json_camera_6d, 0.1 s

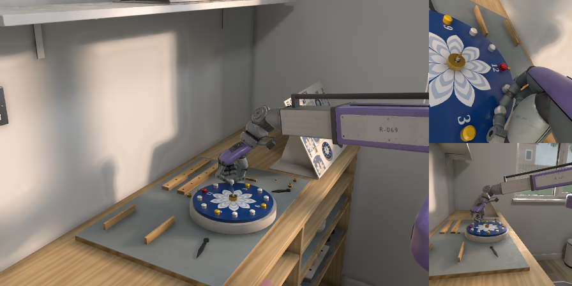R 52 128 1374, -1 94 34, -96 9 -26, 0, tips 17 34 104, 18 61 104, 7 35 82, -8 30 73, -18 32 66. Base. Camera 650, 1 -94 -34
{"arm": {"position": [0.052, 0.128, 1.374], "rotation": [0.273, 0.331, -0.903, -0.962, 0.086, -0.259], "gripper": 0.000, "thumb": [0.017, 0.034, 0.104], "index": [0.018, 0.061, 0.104], "middle": [0.007, 0.035, 0.082], "ring": [-0.008, 0.030, 0.073], "little": [-0.018, 0.032, 0.066]}, "base": [0.000, 0.000, 0.000]}

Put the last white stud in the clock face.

{"arm": {"position": [0.052, 0.131, 1.375], "rotation": [0.273, 0.332, -0.903, -0.962, 0.086, -0.259], "gripper": 0.000, "thumb": [0.017, 0.035, 0.104], "index": [0.018, 0.060, 0.104], "middle": [0.007, 0.034, 0.082], "ring": [-0.008, 0.030, 0.072], "little": [-0.017, 0.032, 0.066]}, "base": [0.000, 0.000, 0.000]}
